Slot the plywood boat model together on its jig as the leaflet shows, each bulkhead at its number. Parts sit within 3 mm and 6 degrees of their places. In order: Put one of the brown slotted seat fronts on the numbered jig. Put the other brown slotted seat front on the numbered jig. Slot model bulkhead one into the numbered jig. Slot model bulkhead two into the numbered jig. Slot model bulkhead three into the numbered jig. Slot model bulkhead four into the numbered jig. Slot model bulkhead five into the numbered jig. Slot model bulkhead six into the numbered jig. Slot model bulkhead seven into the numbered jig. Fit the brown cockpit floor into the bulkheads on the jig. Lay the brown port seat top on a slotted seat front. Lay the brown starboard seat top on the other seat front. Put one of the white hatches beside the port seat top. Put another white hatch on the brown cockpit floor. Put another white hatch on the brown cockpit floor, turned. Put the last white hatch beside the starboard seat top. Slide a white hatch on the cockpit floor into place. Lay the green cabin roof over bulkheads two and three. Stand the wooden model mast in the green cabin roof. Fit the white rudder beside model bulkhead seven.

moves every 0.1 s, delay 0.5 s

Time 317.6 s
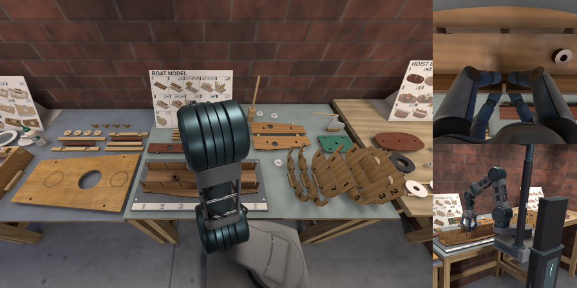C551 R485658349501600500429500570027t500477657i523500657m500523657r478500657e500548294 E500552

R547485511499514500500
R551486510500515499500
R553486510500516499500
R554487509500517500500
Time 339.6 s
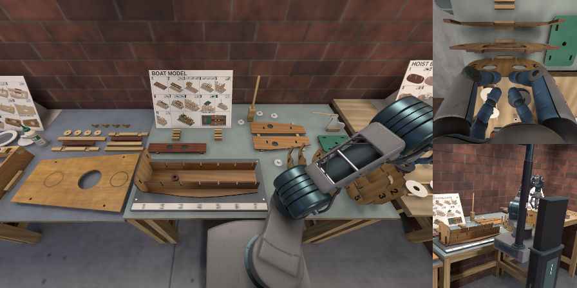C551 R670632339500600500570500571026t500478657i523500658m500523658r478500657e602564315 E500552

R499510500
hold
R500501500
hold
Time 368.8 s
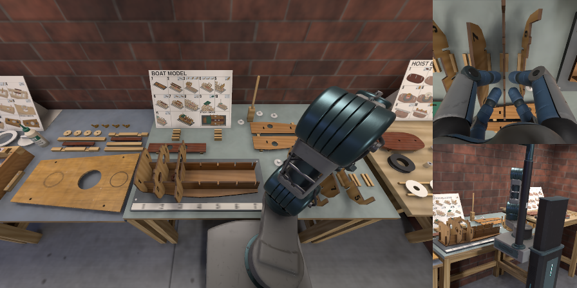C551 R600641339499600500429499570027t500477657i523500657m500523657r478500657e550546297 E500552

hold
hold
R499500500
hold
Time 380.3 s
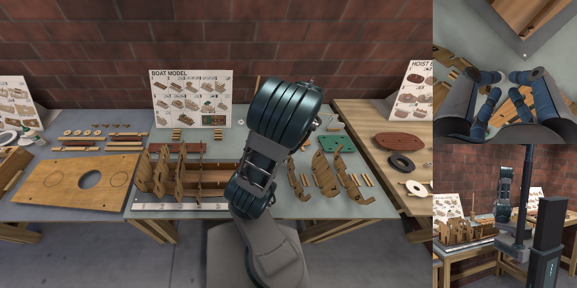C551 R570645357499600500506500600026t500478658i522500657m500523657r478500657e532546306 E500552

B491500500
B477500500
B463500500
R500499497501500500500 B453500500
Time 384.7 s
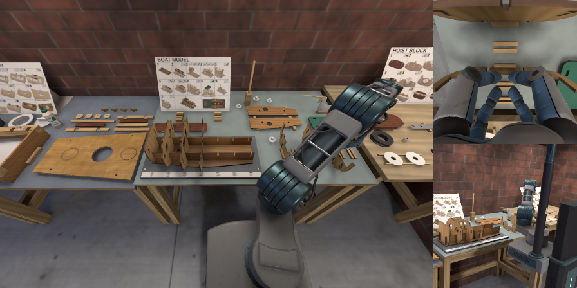C551 R642655374500600500570500572026t500478658i522500657m500523657r478500657e588568333 E500552

hold
hold
hold
Rt500505500i495500500m500495500r505500500
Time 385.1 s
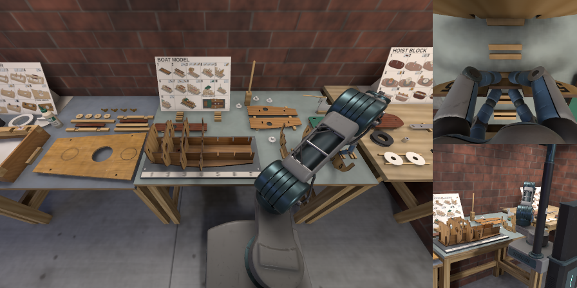C551 R642666374500600500570500572026t500478658i522500657m500523657r478500657e589572334 E500552

hold
Rt500505500i495500500
Rt500505500i495500500m500495500r505500500
Rt500505500i495500500m500495500r505500500
Rt500501500i495500500m500495500r505500500
Rt500503498i496500498m500496498r504500498
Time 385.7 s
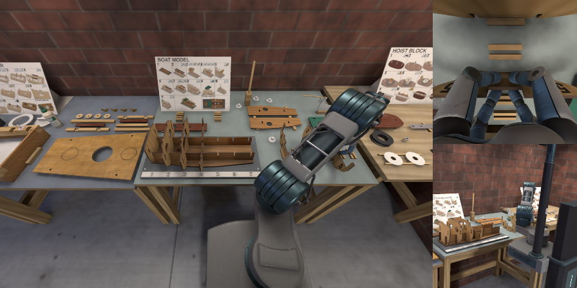C551 R642666374500600500570500572022t500480658i521500658m500521657r479500657e589572334 E500552

Rt500508496i489500494m500489494r511500494
Rt500514493i482500489m500482489r518500489
Rt500514492i480500488m500480488r520500488
R500494500
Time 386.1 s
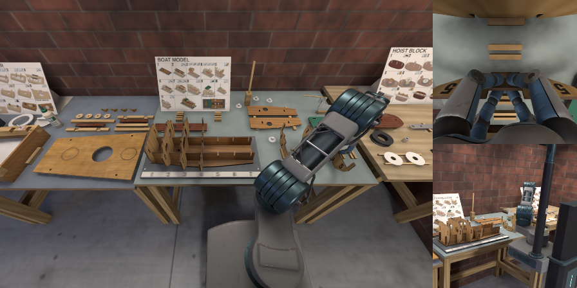C551 R642666374500600500570500571013t500485658i516500658m500516658r484500658e589572334 E500552

R500484500
R498475500
R496472500
R490470500
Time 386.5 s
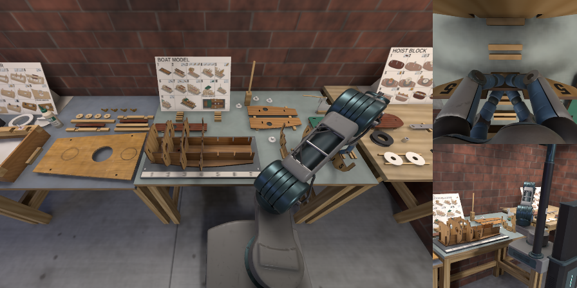C551 R642666374500600500570500572009t500487657i514500657m500514657r486500657e589572334 E500552

R483467500
R474464500
R466463501
R460465501500501501500
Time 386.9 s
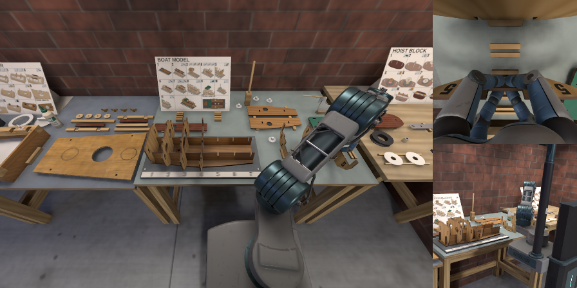C551 R641659374500600500570500572008t500487656i513500657m500514657r486500657e587568333 E500552

R456467501
R454470501
R452474501
R450479501
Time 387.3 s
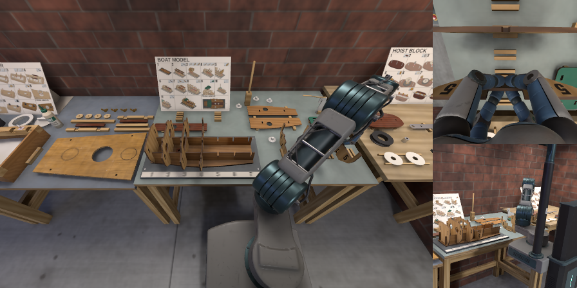C551 R633644374501600500570499572008t500487656i513500657m500514657r486500657e577561329 E500552

R448483501
R446487501
R446491501
R446493500
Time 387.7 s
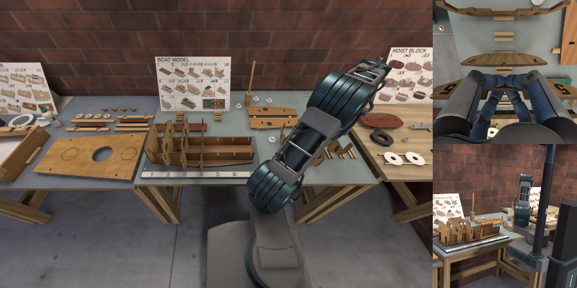C551 R615631375500600501571499571008t500487656i513500657m500514657r486500657e561553324 E500552

R446495500
R445497500
R445499500
R446501500e472499488
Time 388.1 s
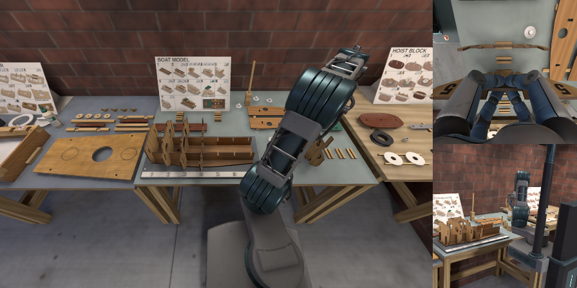C551 R593625375500600501571500571008t500487656i513500657m500514657r486500657e546549318 E500552

R446503499
R446504499
R446505499
R446508500
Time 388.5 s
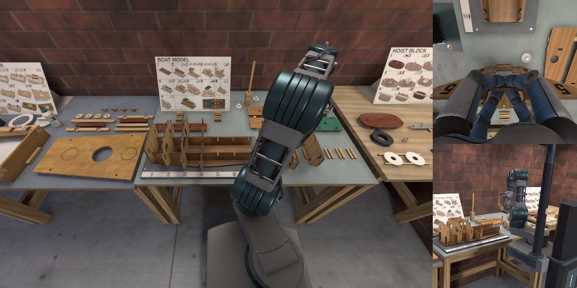C551 R570623375500600500571500571008t500487656i513500657m500514657r486500657e533547311 E500552

R446510499
R447513499
R448515499500499501500
R450518499
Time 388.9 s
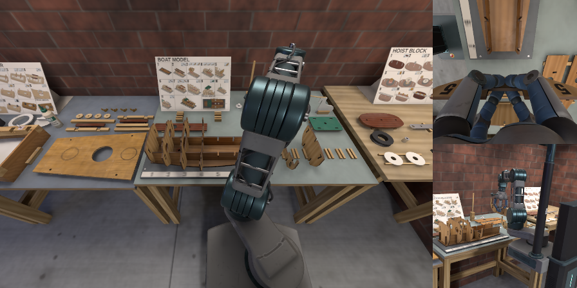C551 R547624374500600500571500571008t500487656i513500657m500514657r486500657e523547306 E500552

R453520498
R461522498
R472526499t500512494r519499488
R484523499
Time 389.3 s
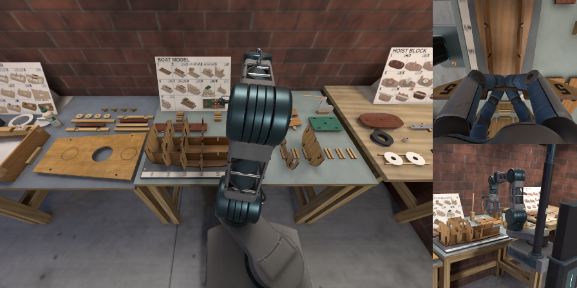C551 R524629374500600500571500571008t500487656i513500657m500514657r486500657e516547304 E500552

R494514500
hold
R501501500500500500500
hold
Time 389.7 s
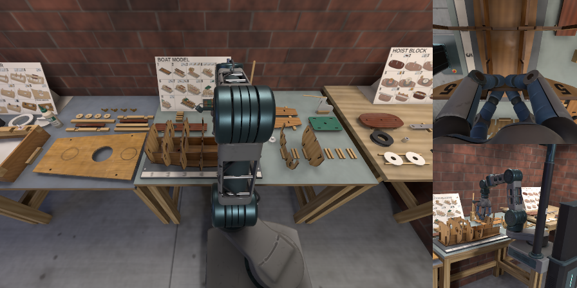C551 R506638373500600500570500571008t500487656i513500657m500514657r486500657e511548306 E500552

hold
hold
R500503499501500499500
R500507499
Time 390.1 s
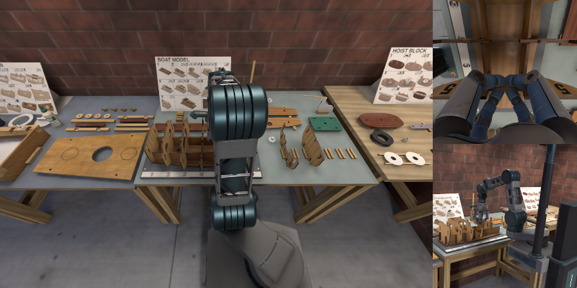C551 R503643373499600500570500571008t500487657i513500657m500514657r486500656e510549308 E500552

R499509500
R500510500500500499500
R500513500
R500515500
R500517500
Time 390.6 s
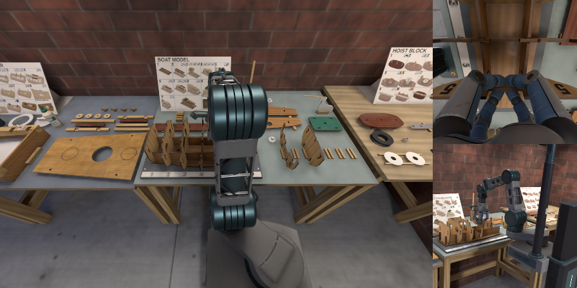C551 R504644373500600500570499571008t500487657i513500657m500514657r486500656e509549308 E500552

R500518500
R500519500
R500518500
R500515500
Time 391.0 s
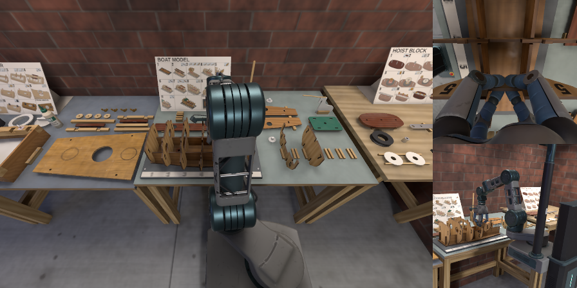C551 R504649373501600500570499571008t500487657i513500657m500514657r486500656e509550310 E500552

R500511499
hold
R500502500
hold
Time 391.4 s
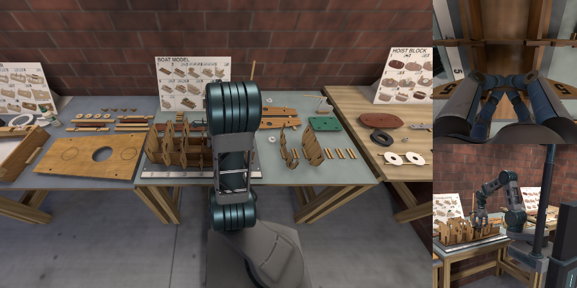C551 R503657373501600500570499571008t500487657i513500657m500514657r486500656e509551314 E500552

hold
R500500500
hold
hold
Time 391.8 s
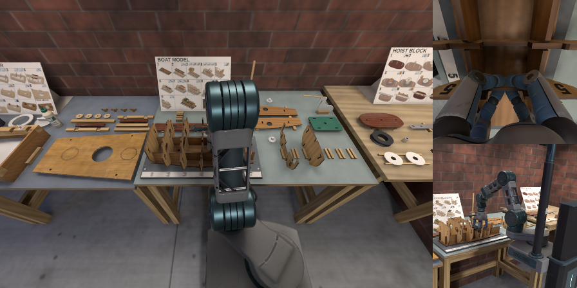C551 R503661373501600501570499571008t500487657i513500657m500514657r486500656e508552316 E500552

hold
Rt500507497i488499494m500488494r512499494
Rt500501499i498500499m500498499r502500499
Rt500498500i502500500m500502500r498500500
Rt500496500i504500500m500504500r496500500
Rt500493500i507500500m500506500r494500500
Rt500492500i508500500m500507500r493500500
Ri506500500
Rt500494501m500503500r497500500
R500493499i504500501m500503501r498500501
R500474499t500494502i504500502
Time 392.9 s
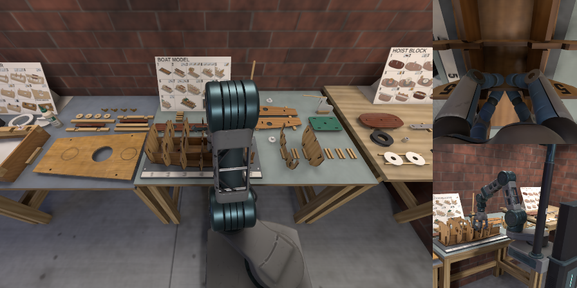C551 R503661373501600501570499571017t500482657i517500657m500518657r482500657e508552315 E500552

R508460500t500499500i499500500m500499500r501500500
R526463501t500506498i493500497m500493497r507500497
R544475503499500500500t500502500i499500500m500499500r500500501
R554485504t500502499i497500499m500497499r503500499
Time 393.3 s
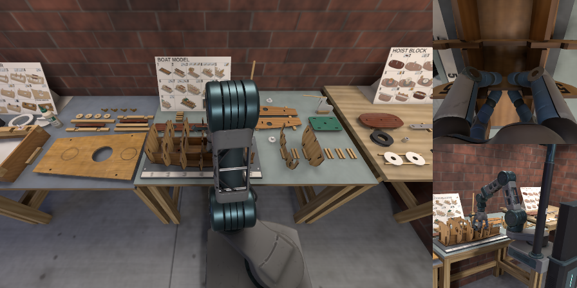C551 R503660373501600500570499571026t500477657i522500656m500522657r478500657e509552315 E500552

R557491504t500499501i503500502m500503502r497500502
R557495504499500500500m500503501
R557497503i503500501
R557498503r498500500
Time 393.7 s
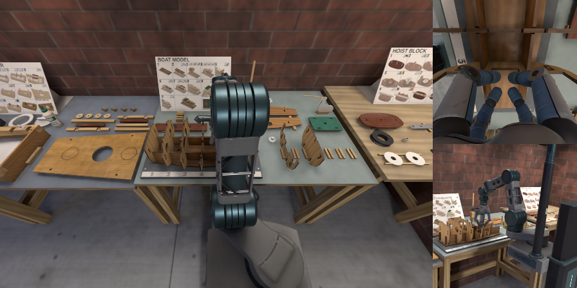C551 R513646373501600501570499571021t500479656i519500656m500519656r481500656e513548309 E500552

R557498502
R557498500500500500500
R557497499
R557497497
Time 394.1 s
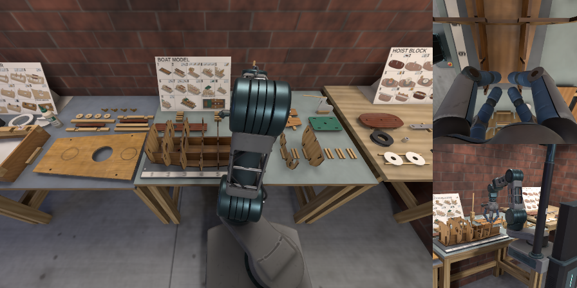C551 R537643375501600500570500572025t500478657i522500657m500522657r479500658e522548311 E500552

R557497497500501500500
R557498496
R549498496501500500500
R529499497
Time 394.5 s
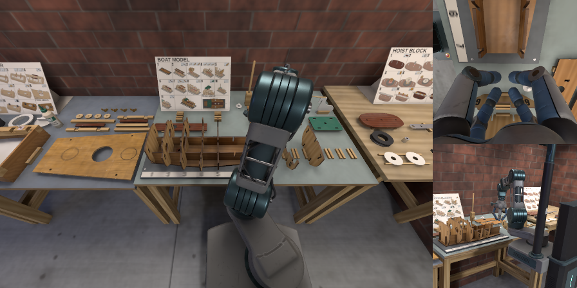C551 R560642375500600499570500572026t500478657i523500657m500523657r477500657e533548315 E500552

R510499499
hold
hold
hold
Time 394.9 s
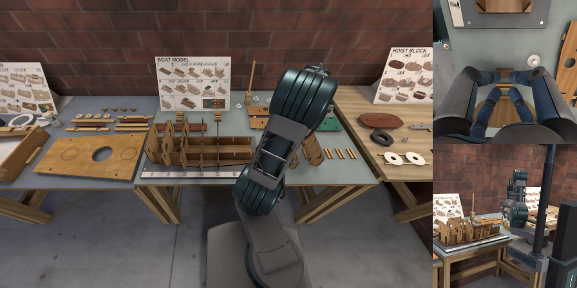C551 R583641374499600500570501571026t500478657i523500657m500523657r477500657e545549319 E500552

hold
R500516500
R500531500
R499538501
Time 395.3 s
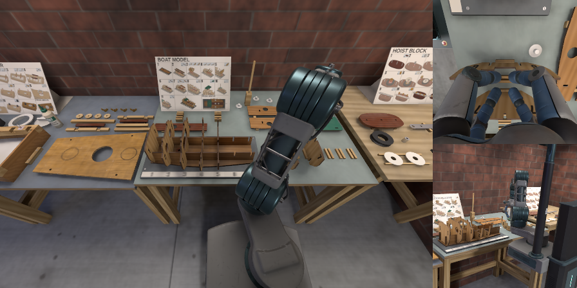C551 R586641374500600500570500571026t500478657i523500657m500523657r477500657e546550319 E500552

R499538500e506510515
R500538499
R500535500
R500523500
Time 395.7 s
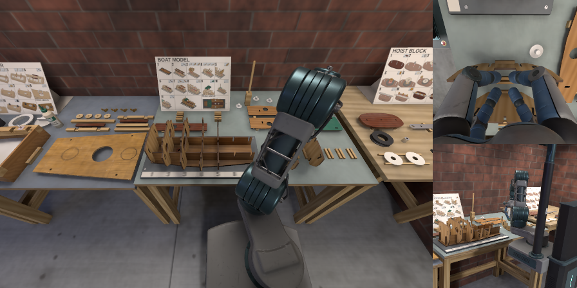C551 R586647374500600500570500571026t500478657i523500657m500523657r477500657e548551322 E500552

R500510500
R499502500
hold
hold
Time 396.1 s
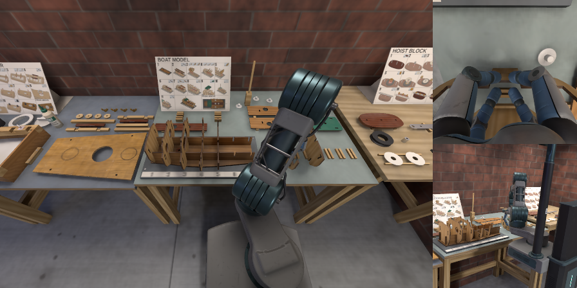C551 R586663374500600500570500571026t500478657i523500657m500523657r477500657e551555328 E500552

hold
Rt500504500i495500500m500496500r505500500
hold
Rt500505500i495500500m500495500
Rt500505500i495500500m500495500r505500500
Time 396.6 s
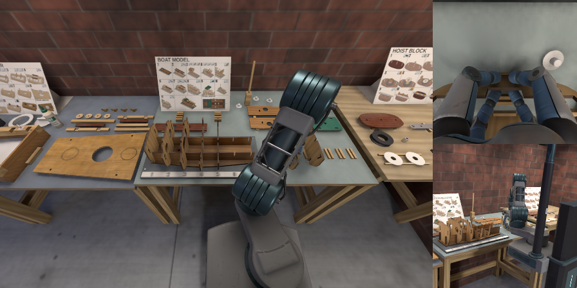C551 R586666374500600500570500571026t500478657i523500657m500523657r477500657e552556329 E500552

Rt500505500i495500500m500495500r505500500
Rt500505500i495500500m500495500
Rt500501499i498500499m500499499r501500499
Rt500505497i491500495m500491495r509500495
Rt500510493i484500490m500483490r517500490
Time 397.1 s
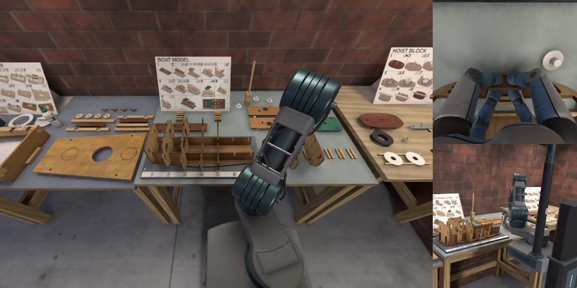C551 R586666374500600500570500571016t500483657i517500657m500518657r482500657e552556329 E500552

Rt500513493i480500488m500479488r521500488
R500494500m500481489
R500484500
R495477500r518500489
R485476501
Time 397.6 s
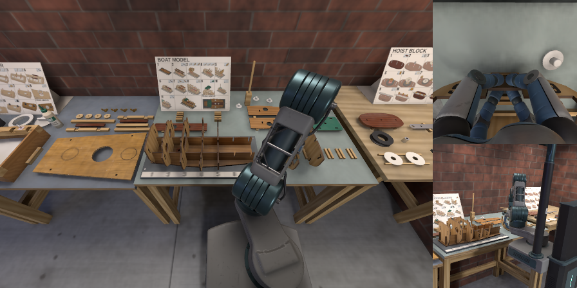C551 R586666374500600500570500571011t500485657i514500657m500515657r485500657e552556329 E500552

R474478502
R465479502499501500500
R458478501
R454475501
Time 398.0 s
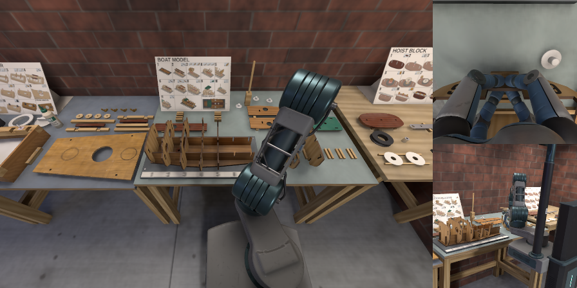C551 R586662374500600500570500571008t500487656i513500656m500514656r486500656e550554326 E500552

R451476500
R449478500
R447483500
R446488499
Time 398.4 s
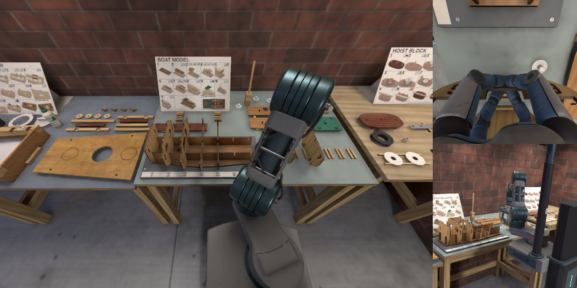C551 R574652375500600500571500571008t500487656i513500656m500514656r486500656e539550320 E500552

R446492498500499501500
R447495499
R453501499
R463508499
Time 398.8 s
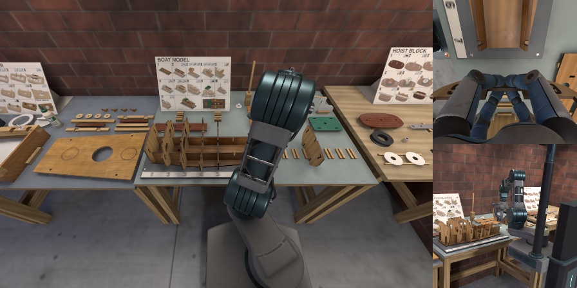C551 R553643375500600500571500571008t500487656i513500656m500514656r486500656e527548312 E500552

R476511499
R490508499
R498504500
hold
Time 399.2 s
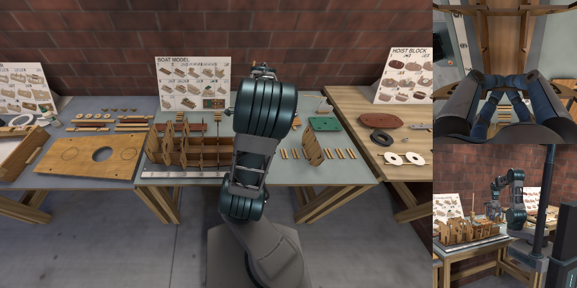C551 R531640374500600500570500571008t500487656i513500656m500514656r486500656e519547308 E500552

hold
hold
R500503499501500500500
R500507499502500499500
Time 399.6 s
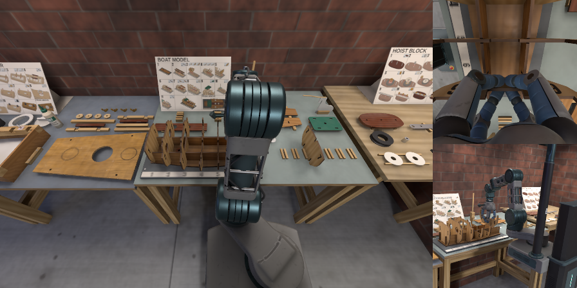C551 R522643373500600500570500571008t500487656i513500656m500514656r486500656e517548308 E500552

R500509499
R500510500
R500512500
R500516500
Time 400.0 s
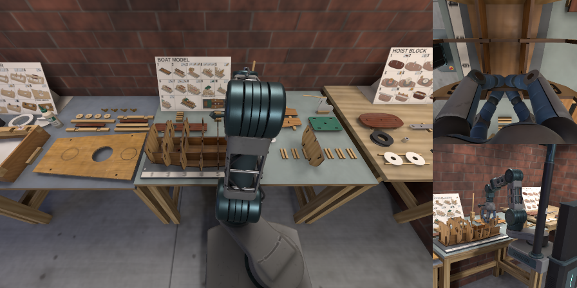C551 R522644374500600500570500571008t500487656i513500656m500514656r486500656e517548308 E500552

R500518500
R500518500
R500518500
R500518499
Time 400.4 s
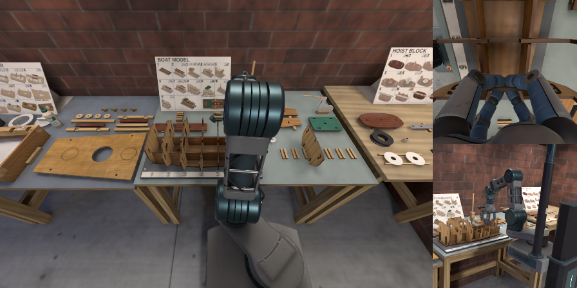C551 R522648373501600501570499571008t500487656i513500656m500514656r486500656e517548310 E500552

R500515500
R500511500
hold
R500502499
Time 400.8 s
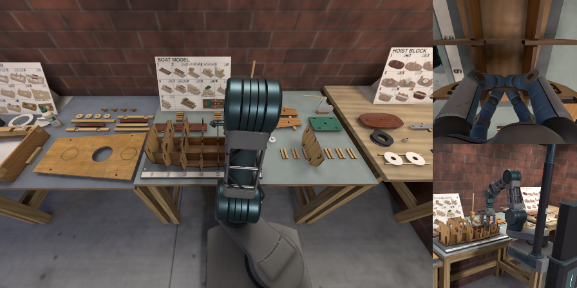C551 R522656373501600501570499571008t500487656i513500656m500514656r486500656e517549314 E500552

hold
hold
Rt500505497i490500495m500490495r509500495
Rt500499500i499500500m500499500r500500501
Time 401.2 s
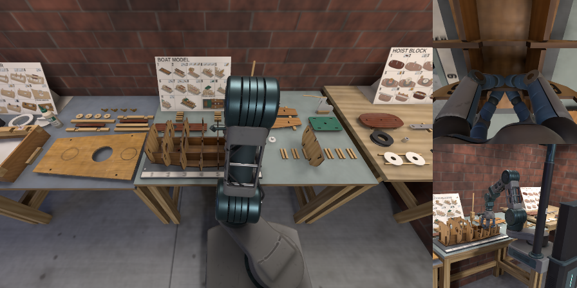C551 R522661373501600502570498571008t500487656i513500656m500514656r486500656e517550316 E500552

Rt500498500i502500500m500502500r498500500
Rt500496500i504500500m500504500r496500500
Rt500494501i507500500m500506500r494500500
Rt500493501i508500500m500507500r493500500
R500500500t500493501r493500500
Rt500493501i505500501m500504501r493500501
R500489499i505500502m500504502
R500469499t500494502m500505502r493500502
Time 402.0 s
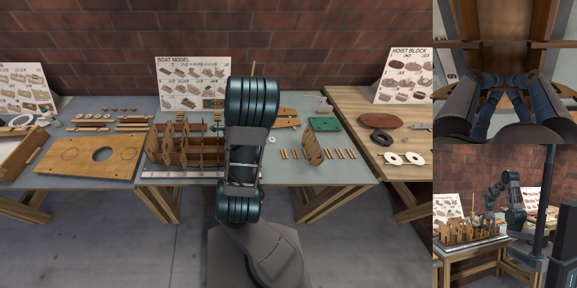C551 R522661373501600502570498571015t500483656i516500657m500517657r483500657e517550316 E500552

R511459501500500500500t500501500i499500500m500499500r500500501
R530465502t500506498i492500497m500492497r508500497e507496489
R546477504t500503500i499500500m500499500r503500500e514499499
R553485505499500500500t500503499i495500498m500495498r505500498e519500506
